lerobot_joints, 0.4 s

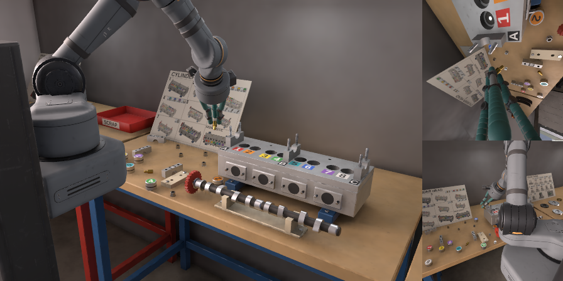R joints -56 88 36 108 56 43 -41, 614 40 1015, 53 33 -78, -66 -42 -62, 16. Torso joints 824. Base. Camera -319 -641 1359, 75 56 -34, 60 -80 0
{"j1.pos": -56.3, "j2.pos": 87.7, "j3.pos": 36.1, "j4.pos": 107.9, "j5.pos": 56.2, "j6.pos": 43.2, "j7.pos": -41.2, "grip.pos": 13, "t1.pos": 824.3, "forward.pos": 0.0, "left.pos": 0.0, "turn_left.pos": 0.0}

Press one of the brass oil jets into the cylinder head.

{"j1.pos": -68.9, "j2.pos": 112.7, "j3.pos": 53.7, "j4.pos": 102.4, "j5.pos": 93.3, "j6.pos": 65.5, "j7.pos": -83.9, "grip.pos": 7, "t1.pos": 824.3, "forward.pos": 0.0, "left.pos": 0.1, "turn_left.pos": 0.0}
